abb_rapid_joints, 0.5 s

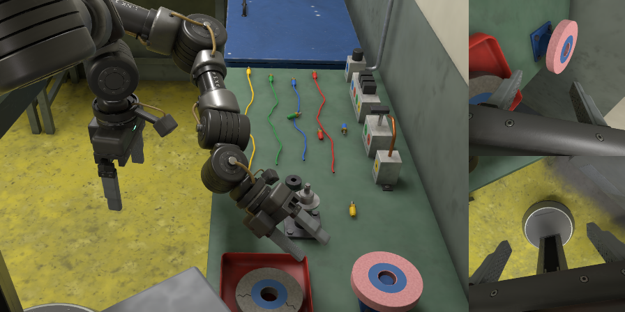R joints 121 9 -107 127 -63 17 -153, 381 -71 253, 0 0 -100, 0 -100 0, 110. L joints 72 10 -99 81 -15 -51 12, 698 -35 109, 81 -28 -51, 47 -19 86, 70. Torso joints 808. Camera 657 -711 842, -12 77 -62, 99 16 1
T_ROB_R: MoveAbsJ [120.5,9.4,-106.9,127.1,-62.7,17.2,-152.6], vmax, fine, tool0;
T_ROB_R: g_MoveTo 110.0;
T_ROB_L: MoveAbsJ [71.6,10.1,-99.1,80.8,-14.6,-51.5,12.1], vmax, fine, tool0;
T_ROB_L: g_MoveTo 70.1;
Set_torso [808.4];

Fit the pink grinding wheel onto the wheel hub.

T_ROB_R: MoveAbsJ [120.5,9.4,-106.9,127.2,-62.7,17.2,-152.6], vmax, fine, tool0;
T_ROB_L: MoveAbsJ [70.7,4.9,-106.1,70.0,-1.1,-53.1,12.4], vmax, fine, tool0;
